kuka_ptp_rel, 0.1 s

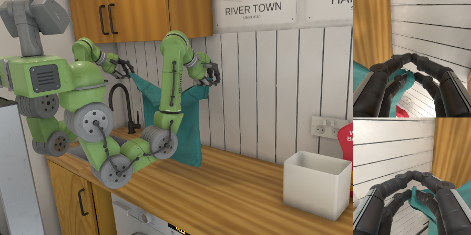R joints 9 16 75 79 134 150 -60, 589 -213 1379, 83 12 -55, -55 1 -83, 0, tips 18 -4 147, 18 6 148, -18 10 147, -18 -7 149. L joints 21 8 84 78 83 -151 -116, 555 291 1378, 84 -2 -55, 55 8 83, 0, tips 18 3 147, 18 -6 149, -18 -5 148, -18 10 148. Torso joints 760. Base. Camera -300 -1005 1567, 64 72 -27, 74 -67 -8

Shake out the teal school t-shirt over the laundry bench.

R: PTP_REL {A1 0.01, A2 -0.58, A3 -0.76, A4 1.00, A5 0.48, A6 -0.63, A7 0.41}
L: PTP_REL {A1 -0.06, A2 -0.55, A3 -0.44, A4 0.53, A5 -0.30, A6 0.25, A7 -0.26}
L: GRIP(0.5)
